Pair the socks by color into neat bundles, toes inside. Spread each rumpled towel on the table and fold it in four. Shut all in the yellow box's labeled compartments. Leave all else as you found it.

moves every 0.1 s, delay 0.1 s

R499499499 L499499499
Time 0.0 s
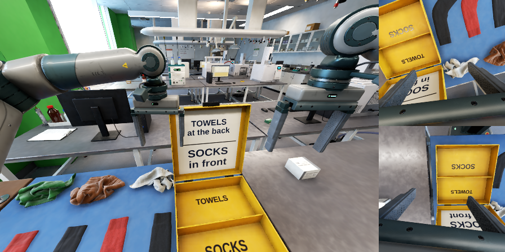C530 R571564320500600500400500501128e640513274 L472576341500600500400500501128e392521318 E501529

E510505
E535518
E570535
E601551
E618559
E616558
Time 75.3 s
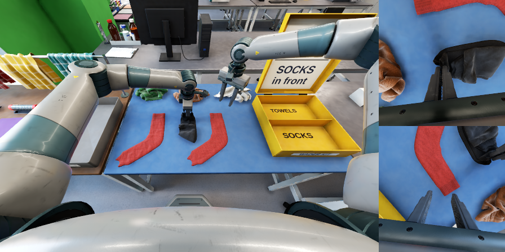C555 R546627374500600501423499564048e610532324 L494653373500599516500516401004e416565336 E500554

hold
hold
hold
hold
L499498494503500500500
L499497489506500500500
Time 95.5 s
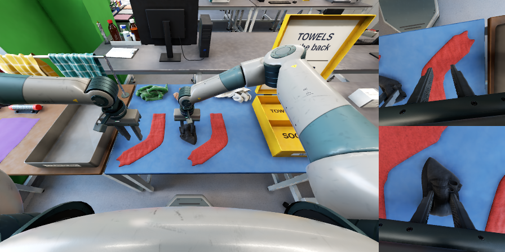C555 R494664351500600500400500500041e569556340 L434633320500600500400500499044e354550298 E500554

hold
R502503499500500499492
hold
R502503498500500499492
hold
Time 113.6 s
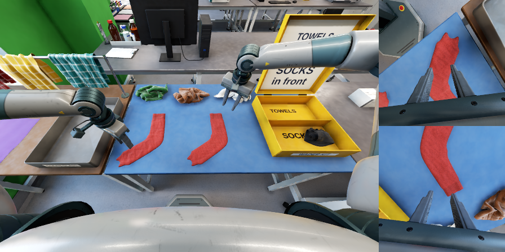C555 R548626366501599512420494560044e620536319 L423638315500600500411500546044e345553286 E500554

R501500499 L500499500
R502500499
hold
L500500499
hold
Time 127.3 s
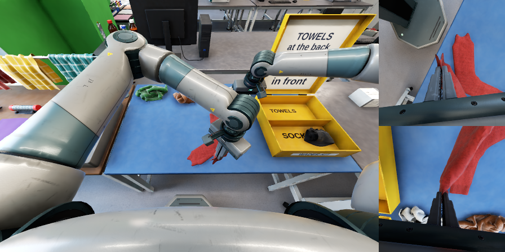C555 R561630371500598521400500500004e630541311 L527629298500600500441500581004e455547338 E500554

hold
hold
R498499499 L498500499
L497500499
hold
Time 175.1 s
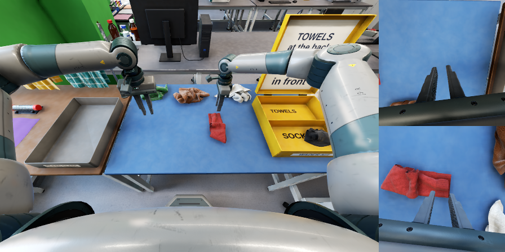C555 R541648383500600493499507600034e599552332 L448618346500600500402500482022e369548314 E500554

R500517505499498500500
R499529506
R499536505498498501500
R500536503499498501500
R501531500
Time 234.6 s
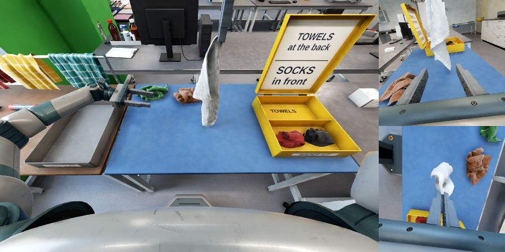C555 R523550369500600500500500600005e590495317 L448617369598518500500500400070e354586290 E500554

hold
hold
hold
hold
hold
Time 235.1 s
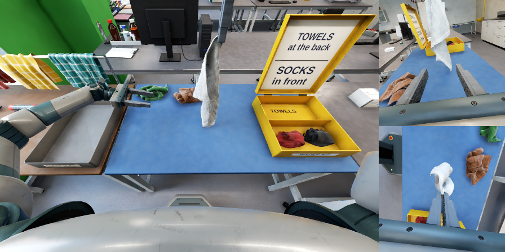C555 R523550369500600500500500600005e590495317 L448617369598518500500500400070e354586290 E500554

hold
hold
hold
hold
hold
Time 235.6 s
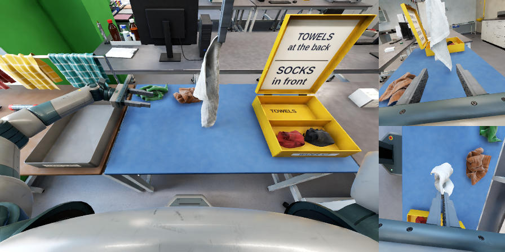C555 R523550369500600500500500600005e590495317 L448617369598518500500500400070e354586290 E500554

hold
hold
hold
hold
hold
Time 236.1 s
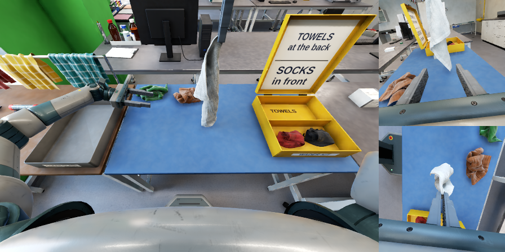C555 R523550369500600500500500600005e590495317 L448617369598518500500500400070e354586290 E500554

hold
hold
hold
hold
hold
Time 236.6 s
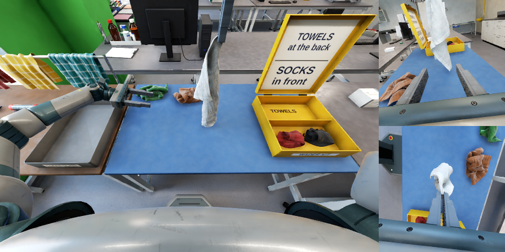C555 R523550369500600500500500600005e590495317 L448617369598518500500500400070e354586290 E500554

hold
hold
hold
hold
hold
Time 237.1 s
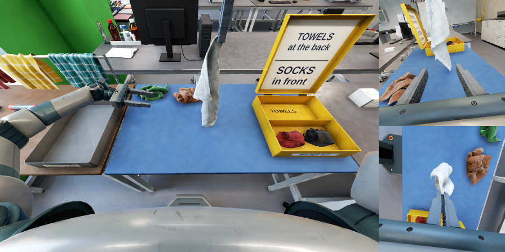C555 R523550369500600500500500600005e590495317 L448617369598518500500500400070e354586290 E500554

hold
hold
hold
hold
hold
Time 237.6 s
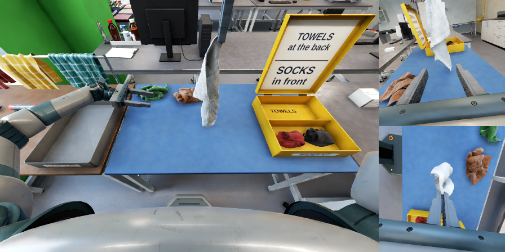C555 R523550369500600500500500600005e590495317 L448617369598518500500500400070e354586290 E500554

hold
hold
hold
hold
hold
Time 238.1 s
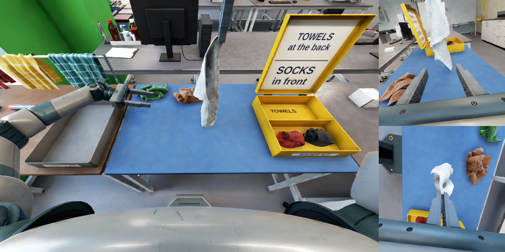C555 R523550369500600500500500600005e590495317 L448617369598518500500500400070e354586290 E500554

hold
hold
hold
hold
hold
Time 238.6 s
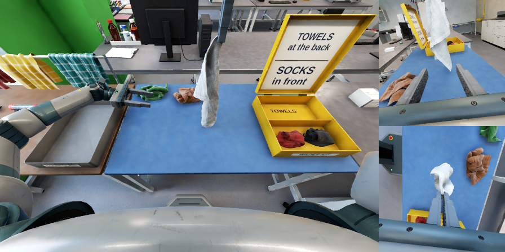C555 R523550369500600500500500600005e590495317 L448617369598518500500500400070e354586290 E500554

hold
R501499499500503500500 L505498498500499499492
R501499499500506500500 L508496497500497499500
R501498498500509500500 L511495496500496499500
R501498498500510500500 L511494496500496500494
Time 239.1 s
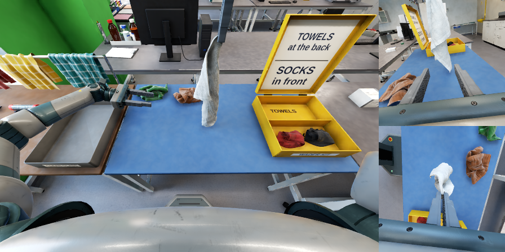C555 R523550369500600500505500600005e590495316 L450617368599517502502500400062e353586289 E500554

R501498498500511500500 L512494496500496500500
R502499499500511500500 L513494496500496499500
R502499499500512500500 L514494495500495499500
R502499499500513500500 L515494495501495499500
R501498498500514500500 L515493495501494499500
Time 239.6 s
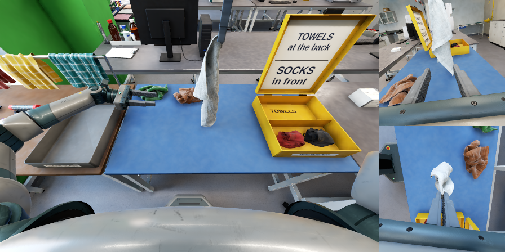C555 R523550369500600500521500598005e589494316 L455615367598516509509500400056e351586286 E500554

R501498498500514500500 L517493494501494499500
R501498498500515500500 L517492494500494499500
R501499499500516500500e496495498 L518492494500494499500e498498498
R501499499501517500500 L519492494500494499500
R501499499501518500500 L520492494501493499500
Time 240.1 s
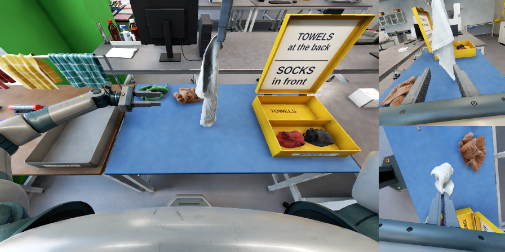C555 R523549369500600500542500591005e588492315 L462612365597514517518500402056e350586284 E500554

R501498498501518500500 L521491494501493499500
R502498498500519500500 L521491493500492499500
R502498498500519501500 L521491493500492499500
R502499499500519501500 L521492493500492499500
R502499499500519500500 L520491494501493498500
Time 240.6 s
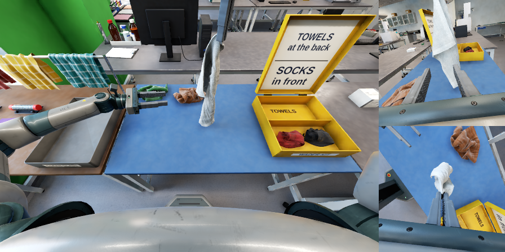C555 R523549369500600500565500576005e588490313 L470609363595513528529500404056e349586283 E500554

R501498499500518500500 L520491494501493498500
R501498499500518500500 L519491494500493499500
R501498499500517500500 L519492494500493499500
R502499498500516500500e495495498 L519492494500494499500
R502499498500515500500 L518493494500494499500
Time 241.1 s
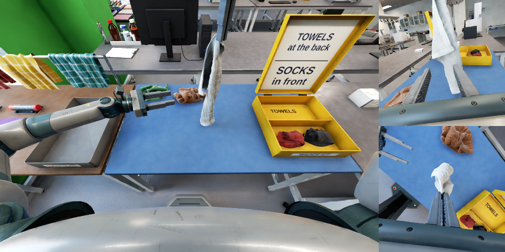C555 R523549369500600500582500557005e587488312 L478606361592511538538500408056e350586284 E500554

R501498499500515500500 L516492495501494499500
R501498499500514500500 L515493494501494499500
R500498499501513500500 L514494495501495499500
R501499499501512500500 L513495495500496499500
R501499498500511500500 L512494495500496499500
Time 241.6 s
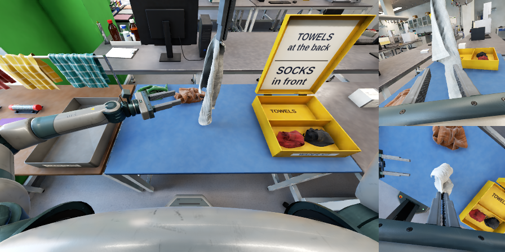C555 R523549369500600500592500540005e586486311 L484604360589509545545500411056e351586287 E500554

R502499498500511500500 L512494496500496500500
R501499498500510500500 L512495496500496500500
R501499499500509500500 L510495497500496500500
R501499499500506501500 L507497496
hold
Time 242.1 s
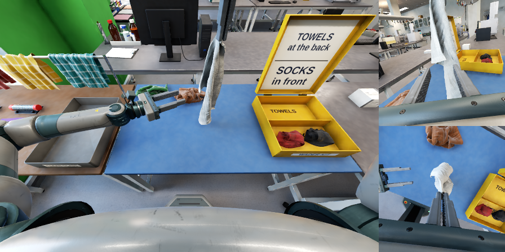C555 R523549369500600500596500527005e585485310 L488602358586509550550500414056e353585290 E500554

L502499498
hold
hold
hold
hold
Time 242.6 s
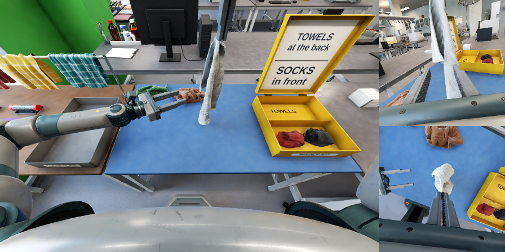C555 R523549369500600500596500526005e586485310 L488602358586509550550500414056e353585290 E500554

hold
hold
hold
hold
hold
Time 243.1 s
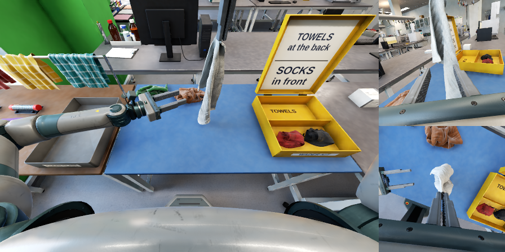C555 R523549369500600500596500526005e586485310 L488602358586509550550500414056e353585290 E500554

hold
hold
hold
hold
hold
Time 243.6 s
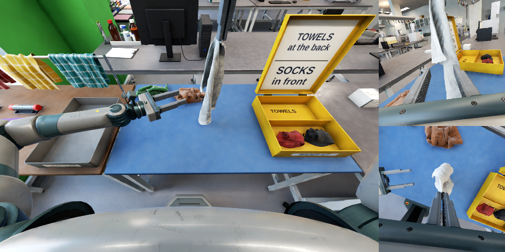C555 R523549369500600500596500526005e586485310 L488602358586509550550500414056e353585290 E500554

hold
hold
hold
hold
hold
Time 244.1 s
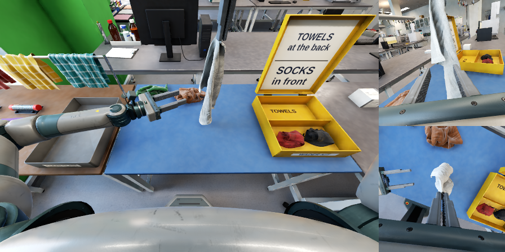C555 R523549369500600500596500526005e586485310 L488602358586509550550500414056e353585290 E500554

hold
hold
hold
hold
hold
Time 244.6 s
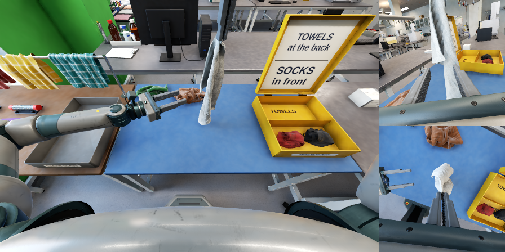C555 R523549369500600500596500526005e586485310 L488602358586509550550500414056e353585290 E500554

hold
hold
hold
hold
hold
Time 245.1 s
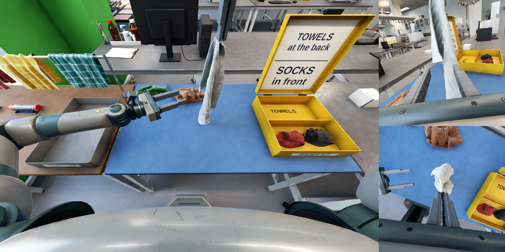C555 R523549369500600500596500526005e586485310 L488602358586509550550500414056e353585290 E500554

hold
hold
L504498499500497500492
L507498499500494500500
L511497499501492500500
L511497500501491500500
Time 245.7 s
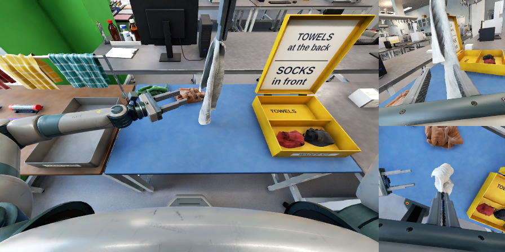C555 R523549369500600500596500526005e586485310 L490602358583509555555499416056e355586292 E500554

L512497500501490500500
L512498500500488500500
L512498500500487500492
L513498500500486500500
L514498500500485500500
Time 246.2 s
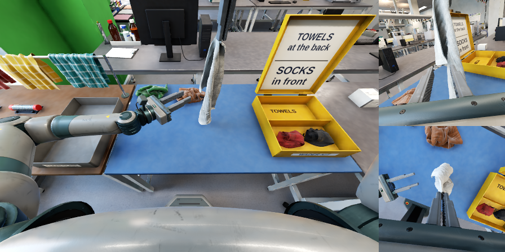C555 R523549369500600500596500526005e586485310 L495601359573508568568500427040e362590299 E500554

L514498500500484500500
L514498501500484501500
L514498501500483501500
L514498502500483500500
L514499501500483500500
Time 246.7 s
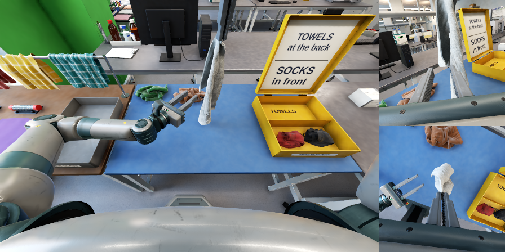C555 R523549369500600500596500526005e585485310 L500601360556509583583500444040e379600309 E500554

L513499502500485500500
L513499503500488500500
L513500508
L512500513
L511500518
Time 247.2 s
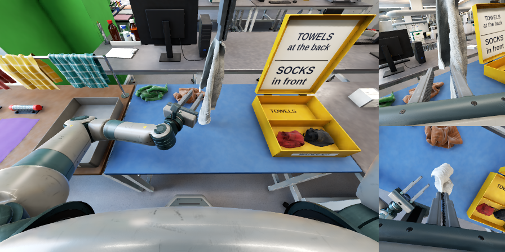C555 R523549369500600500596500526005e585485310 L506601363542509590591500458040e395608315 E500554

L510500521
L510500522
L509500522
L508501521
L507501519
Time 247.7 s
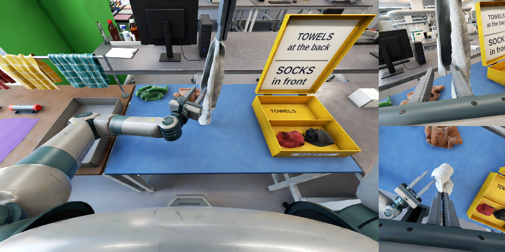C555 R523549369500600500596500526005e585485310 L510601372542509590591500458040e398606317 E500554

L505500512
hold
hold
hold
hold
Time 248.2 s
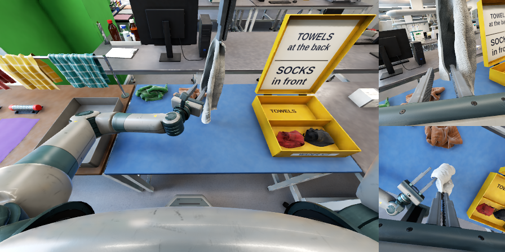C555 R523549369500600500596500526005e585485310 L511602375542509590591500458040e399605318 E500554

hold
hold
hold
hold
hold
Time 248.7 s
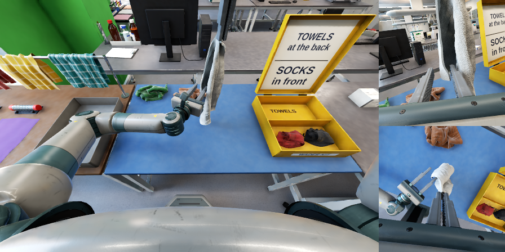C555 R523549369500600500596500526005e585485310 L511602375542509590591500458040e399605318 E500554

hold
hold
hold
hold
hold
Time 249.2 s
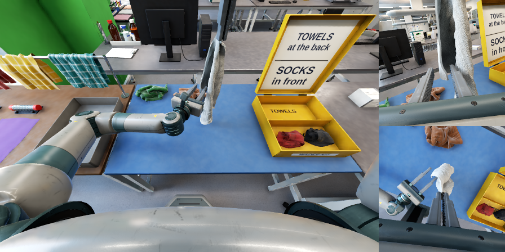C555 R523549369500600500596500526005e585485310 L511602375542509590591500458040e398605318 E500554

hold
hold
hold
hold
hold
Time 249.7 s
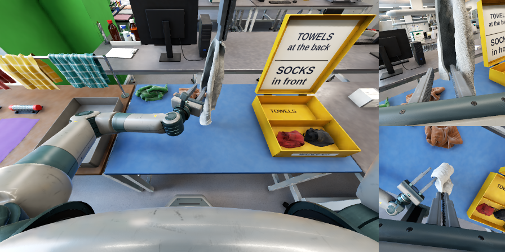C555 R523549369500600500596500526005e585485310 L511602375542509590591500458040e398605318 E500554

hold
hold
hold
hold
hold
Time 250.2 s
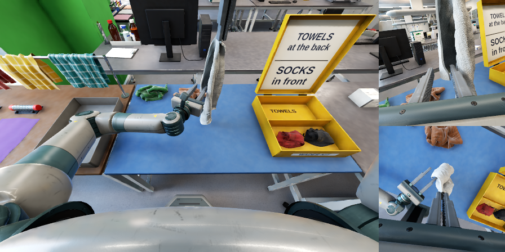C555 R523549369500600500596500526005e585485310 L511602375542509590591500458040e398605318 E500554

hold
hold
hold
hold
hold
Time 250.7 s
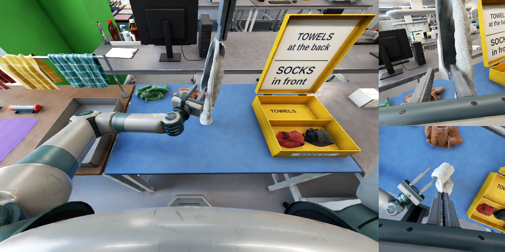C555 R523549369500600500596500526005e585485310 L511602375542509590591500458040e399605318 E500554

hold
hold
hold
hold
hold
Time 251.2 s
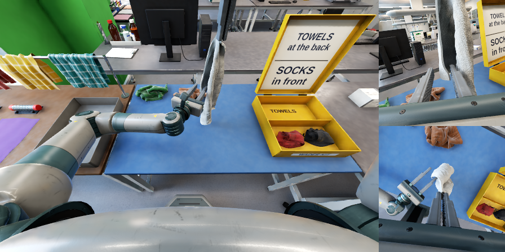C555 R523549369500600500596500526005e585485310 L511602375542509590591500458040e399605318 E500554

hold
hold
hold
hold
hold
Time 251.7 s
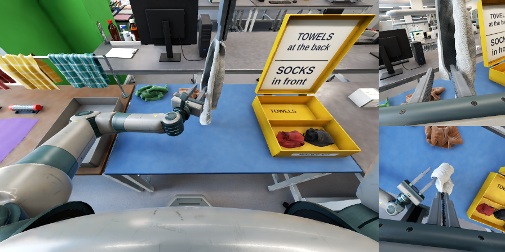C555 R523549369500600500596500526005e585485310 L511602375542509590591500458040e399605318 E500554

hold
hold
hold
hold
hold
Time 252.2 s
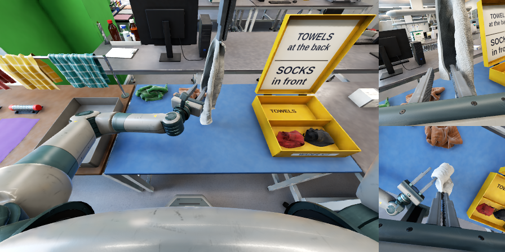C555 R523549369500600500596500526005e585485310 L511602375542509590591500458040e399605318 E500554

hold
hold
hold
hold
hold
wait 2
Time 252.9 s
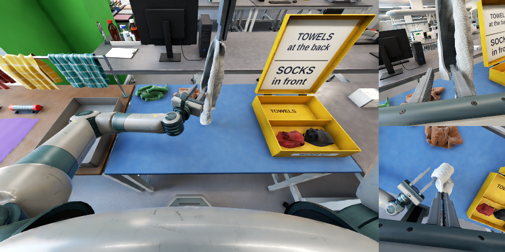C555 R523549369500600500596500526005e585485310 L511602375542509590591500458040e399605318 E500554

hold
hold
hold
hold
L500498501
L501498502500499500500
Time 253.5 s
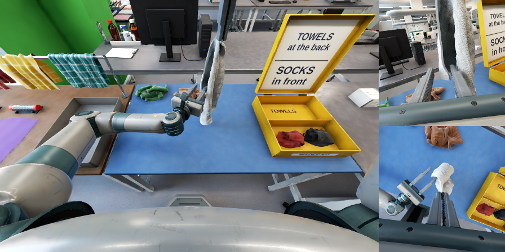C555 R523549369500600500596500526005e585485310 L511602375542509590591500457040e398605318 E500554

L502497503
L502497503
hold
hold
hold
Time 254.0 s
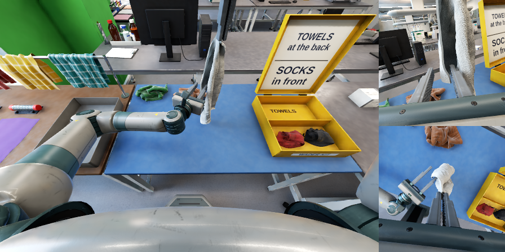C555 R523549369500600500596500526005e585485310 L511601377542509591591500458040e399604319 E500554

hold
hold
hold
hold
hold
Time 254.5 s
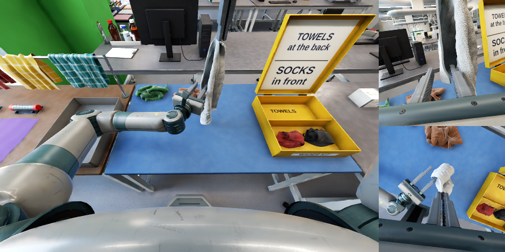C555 R523549369500600500596500526005e585485310 L511601377542509591591500458040e400604319 E500554

hold
L500499499500500500492
hold
hold
L500499499501500500492
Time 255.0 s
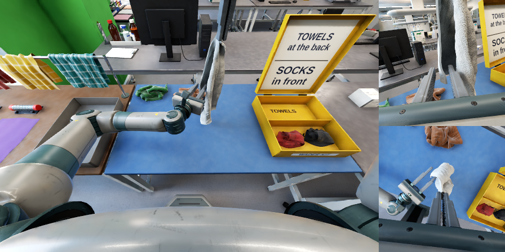C555 R523549369500600500596500526005e585485310 L511601377542509591591500458032e399604319 E500554

hold
L500499498500500500492
L500499499
L500499499500500500493
hold
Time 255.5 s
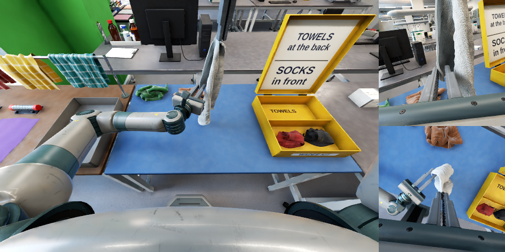C555 R523549369500600500596500526005e585485310 L511601377542509591591500458008e400604319 E500554

L500499499500500500497
hold
L500499498500500500497
hold
hold
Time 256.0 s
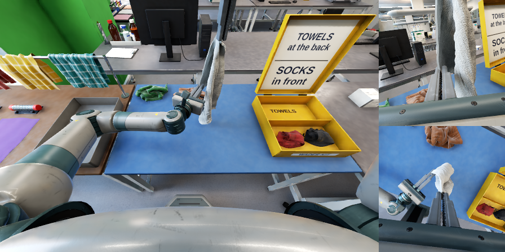C555 R523549369500600500596500526005e585485310 L511601377542509591591500458003e400604319 E500554

L500499499
hold
hold
hold
hold
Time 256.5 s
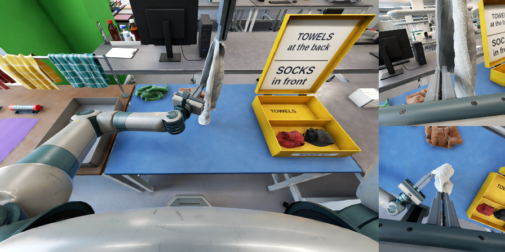C555 R523549369500600500596500526005e585485310 L511601377542509591591500458003e400604319 E500554

hold
hold
hold
hold
hold
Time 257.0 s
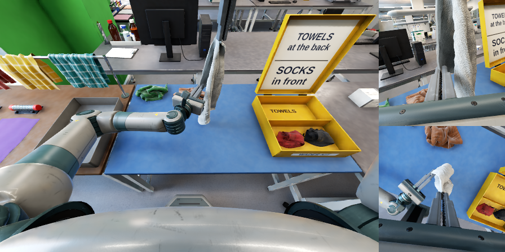C555 R523549369500600500596500526005e585485310 L511601377542509591591500458003e400604319 E500554

hold
hold
hold
hold
hold
